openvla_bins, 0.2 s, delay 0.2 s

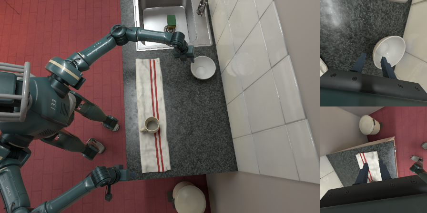R -146 326 939, 39 28 88, -92 17 35, 30. L 165 -265 1146, 38 30 88, 91 6 -41, 44. Camera 1153, -1 -26 -97

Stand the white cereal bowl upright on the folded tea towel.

128 128 128 128 128 128 69 135 133 140 128 128 128 102
